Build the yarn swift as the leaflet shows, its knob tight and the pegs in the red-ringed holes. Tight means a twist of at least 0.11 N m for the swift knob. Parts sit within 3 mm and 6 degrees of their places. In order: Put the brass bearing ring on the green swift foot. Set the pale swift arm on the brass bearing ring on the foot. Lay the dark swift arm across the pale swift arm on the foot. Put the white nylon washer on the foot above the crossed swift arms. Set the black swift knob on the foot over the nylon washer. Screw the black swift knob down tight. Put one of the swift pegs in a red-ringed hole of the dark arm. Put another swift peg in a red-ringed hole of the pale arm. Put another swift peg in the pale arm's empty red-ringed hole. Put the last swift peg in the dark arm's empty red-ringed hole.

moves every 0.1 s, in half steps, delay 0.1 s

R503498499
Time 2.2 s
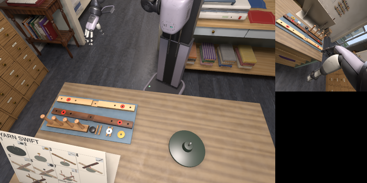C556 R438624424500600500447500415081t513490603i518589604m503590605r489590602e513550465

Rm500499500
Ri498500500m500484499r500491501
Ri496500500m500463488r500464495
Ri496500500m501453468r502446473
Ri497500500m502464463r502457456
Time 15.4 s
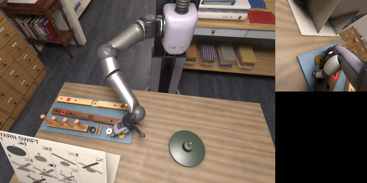C556 R471688310500600499403500476020t514516590i514561591m505537556r491534550e462612377

R502472501m500501498r500501498
R502454501
R503424502
R503396502
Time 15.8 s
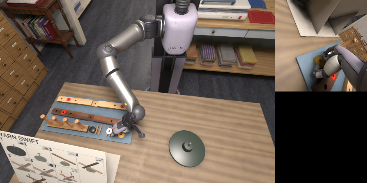C556 R471686310500600500403500476020t514516591i514561591m505538553r491535548e461610377

R503370502e484448523
R506356502500498500500e486446524
R531358497500490500500e497448515
R560372490500480500500e512452501
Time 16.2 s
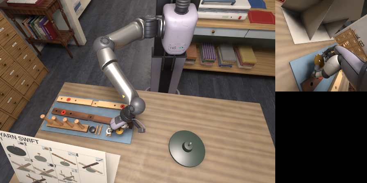C556 R471669310500600500403500476020t514516591i514561591m505538553r491535547e459603380

R600410481500468500500e530462481
R629448474502458501500e545474465
R647478472502452501500e554486457
R656492470500448500500
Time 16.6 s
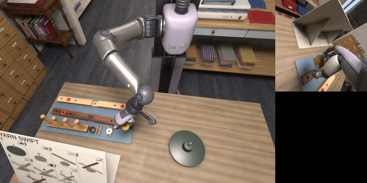C556 R482653308500600499407500463020t514517591i514561591m505538553r491535547e462596379

R658498469500446500500
R658500469500446500500t499512497r500501500
R658500469500446500500e577500453
R658500469498446499500e582506454
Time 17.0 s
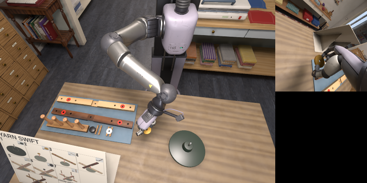C556 R506652303500600500421500439020t514516591i514561591m505538553r491536547e472595371

R660500470498446499500e584510458
R658502469498448499500e589510461
R657506471498448499500e594512465
R649516473500450500500e589520471
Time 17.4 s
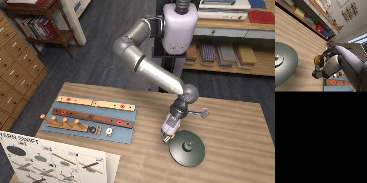C556 R529653298500600500441500419020t513517591i514561591m505538553r491536547e485596365

R620538480500460500500
R585556485498472499500
R549562492498484499500
R524554497
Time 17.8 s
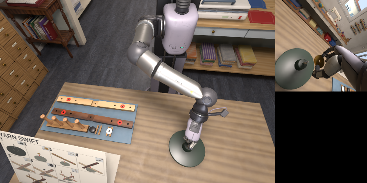C556 R549657294500600500460500408020t513517591i514561591m505538553r491536547e498599361

R510534500
R503518502500498500500
hold
hold
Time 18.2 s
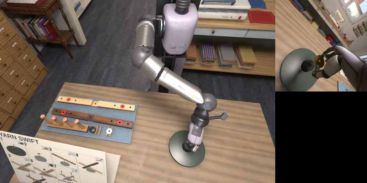C556 R552664293500600500464500407020t513517591i514561591m505538553r491536547e501603360

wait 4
R499498502
hold
hold
hold
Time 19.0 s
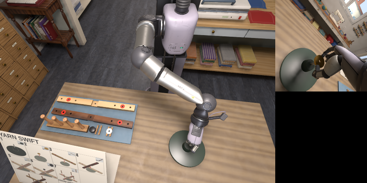C556 R552665293500600500464500407020t513517591i514561591m505538553r491536547e500603360

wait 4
R498508503
R497516505
R497526505501500498500
R498530503
R501540503e499528497
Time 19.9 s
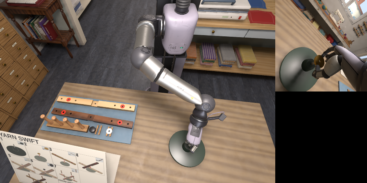C556 R551666293500600500464500407020t513517591i514561591m505538553r491536547e500603360

R501548503
R501548503
R502542504
R503528502
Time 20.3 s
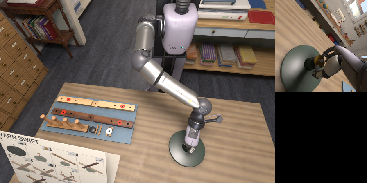C556 R551673293501600501464501407020t513517591i514561592m505538553r491536547e500607359

Rt499510497i502488495
Rt499508497i502489496
Rt499510497i502488495
Rt500511497i502487495
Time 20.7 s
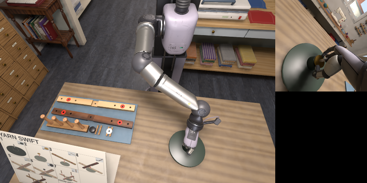C556 R551677293501600501464501407020t512517591i514561592m505538553r491536547e501609359

hold
Rt500509497i502489496
Rt500503499i501496499
Rt500499500i500501500
Rt500497500i500502500
Rt499496500i499503500
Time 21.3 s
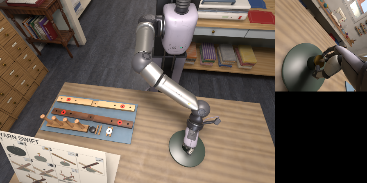C556 R551677293501600501464501407021t512517591i514562592m505538553r491536547e501609359

Rt498495500i499504500
Rt498496500i499506499m500498503r500499504
Rt500497500m500499504
Rt502498500i500502500m500499509r500499504
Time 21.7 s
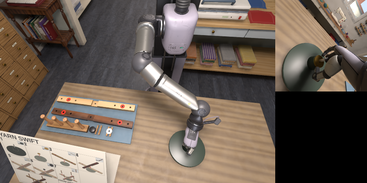C556 R551677294501600501464501407028t511512591i513566592m505538553r491536548e501609359

Rr500499504
R500500500m500500507r500499504
R501486498t501500500m500501507r500499503
R501468498m500501508
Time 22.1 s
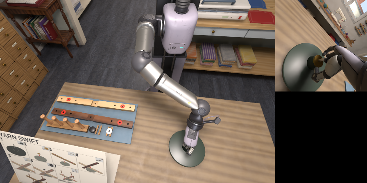C556 R551676294501600500464501407030t512510591i513568592m505536559r491534554e501609359

R501458498m500502508
R500458500
R501468503m500501500
Rm500499496
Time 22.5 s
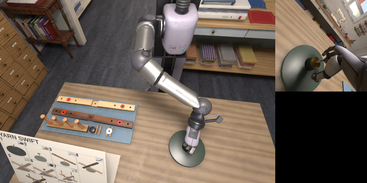C556 R551671293501600500464501407030t513510591i513568592m505537568r491534555e500606359

Rm500499495
hold
Rm500500498
hold
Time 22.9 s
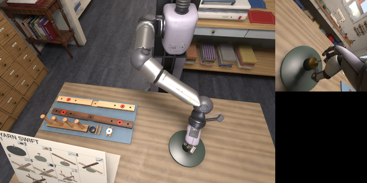C556 R551669294501600501464501407030t513510591i513568592m505537563r491534555e500605359

hold
Rt500499503i500503504m500500503
Rt503494509i502509510m499504518
Rt500487512i502516512m499523536
Rt499483509i504516508m500544538
Rt499487504i505508503m501547523
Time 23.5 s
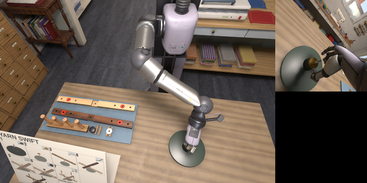C556 R551669294501600501464501407043t515504599i514579602m504541582r491534555e500605359

Rt500492501i504503500m501529507
Rt500496500i503501500m501515500
hold
hold
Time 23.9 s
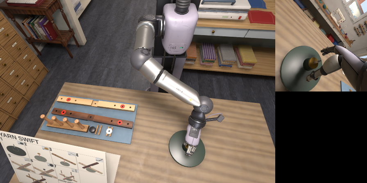C556 R551669294501600501464501407081t513490603i519589604m505585606r491534555e500605359

R498474503
R491450506499500502500t499508501i500496501m500497500e481478507
R465428520497498501500t499515501i500488501m500489500e452462514
R436424534t500508501i500487501m500489500e420456526
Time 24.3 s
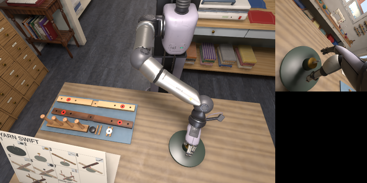C556 R550667294501600500464501407081t513491604i520588605m505588606r491534555e499603360

R403438550499496502500t500505500i500494500m500490500e388458540
R382460560499494502500t500503500i500497500m500496500e373470552
R370480567i500501500m500500499e367480565
R366490569502494501500t500510500i500495500m500497499r500500499e366490576
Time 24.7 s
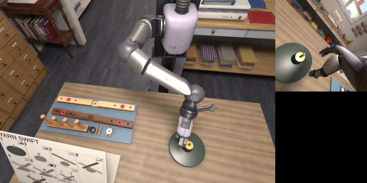C556 R539657299500600499466499406063t513501604i520577606m505576606r491534555e485597364

R365492571502494501500t500503500i500499500m500498500r500500501e370496589
R367492572502494501500t501511500i500495500m500493500r500500499e376506597
R367494572502494501500t500496500i500501500m500500501r500500501
R368492570500494500500m500501500
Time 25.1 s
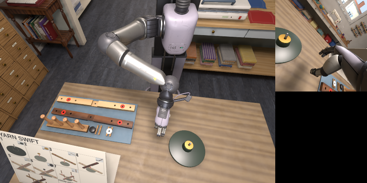C556 R518656310500600499469499405053t513508605i520574606m505573605r491534555e465596377

R366494569500494500500
R366494569500494500500t500497500
R366494569502494501500
R368494570502494501500
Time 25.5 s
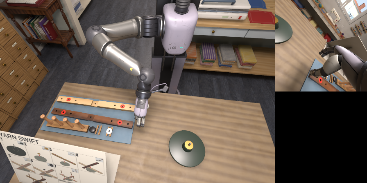C556 R497655320500600499472499404058t513504605i520575606m505574605r491534556e449599395

R368494570502494501500
R366494569500494500500
R366494569500494500500
R366494569500492500500
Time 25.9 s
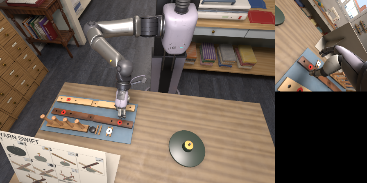C556 R476654330500600499475499403058t513504605i520575606m505574605r491534556e440608417

R366494569
R368494567502494501500
R365494568502494501500e517550593
R365494568502494501500
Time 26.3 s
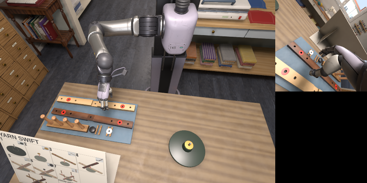C556 R456653341500600499478499402058t513504605i520575606m505574605r491534556e440619436

R365500568502494501500
R369510566502494501500
R386534558500494500500
R405558547
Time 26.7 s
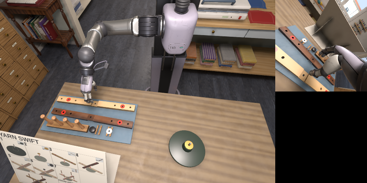C556 R435653351500600500482500402058t513504605i520575606m505574605r491534556e443624447

R437578532499496502500
R462584520
R482574509
R492558504
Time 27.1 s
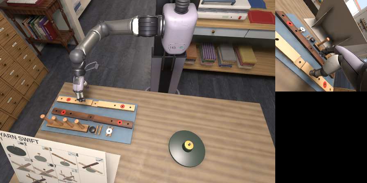C556 R423663357501600499484499401058t513504605i520575606m505574605r491534556e445627452

R499536502
hold
hold
hold
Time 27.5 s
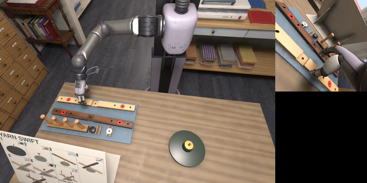C556 R422670358500600499484499401058t513504605i520575606m505574605r491534556e445628452

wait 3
R502498497
R503498495
hold
hold
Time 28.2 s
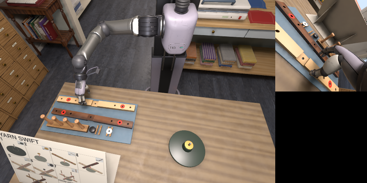C556 R422671357500600499484499401058t513504605i520575606m505574605r491534556e445628452

hold
hold
R502518501503500499500
R502540501
R502560501
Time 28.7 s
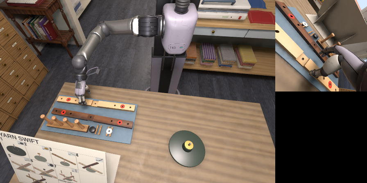C556 R422671357500600499484499401058t513504605i520575606m505574605r491534556e445628452

R502566501
R502560501e501508496
R503546499
R503528499
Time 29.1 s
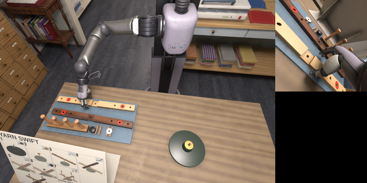C556 R422680357500600500484500401058t513504605i520575606m505574605r491534556e445628451

R503514499
hold
Rt500503500i500498500m500496500
Rt500504500i500497500m500495500
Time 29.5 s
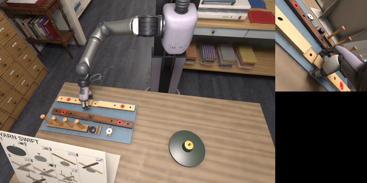C556 R422684357500600500484500401058t513504605i520575606m505574605r491534556e445628451

Rt500504500i500497500m500495500
Rt500504500i500497500m500495500
Rt500504500i500497500m500495500
Rt500504500i500496500m500495500
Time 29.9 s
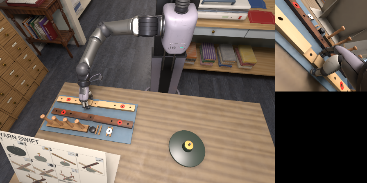C556 R422684357500600500484500401050t513508605i520572606m505569605r491534556e445628451

Rt500504500i500496500m500495500
Rt500504500i500496500m500495500
Rt500504500i500495500m500495500
Rt500504500i500495500m500499500
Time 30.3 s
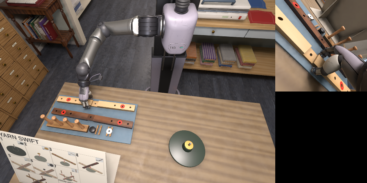C556 R422684357500600500484500401040t513512605i520567606m505563605r491534556e445628451

Rt500504500i500494500m500501500
Rt500501500i500494500
Rt500499500i500494500
Rt501516497i499492498m500492498r500500499
